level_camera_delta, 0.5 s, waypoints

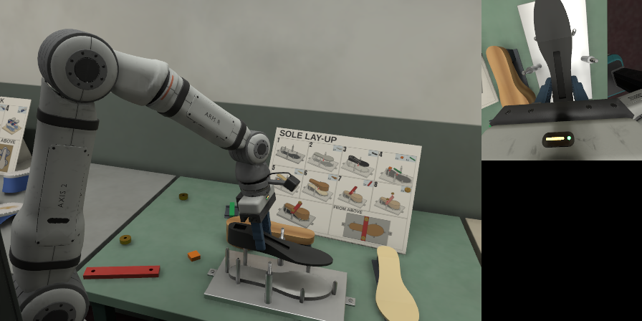R 61 504 763, 17 98 -5, -37 1 -93, 37. Base. Camera 631, 1 38 93, 100 -2 0

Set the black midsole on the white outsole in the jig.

R503507497499498501496 B500500500
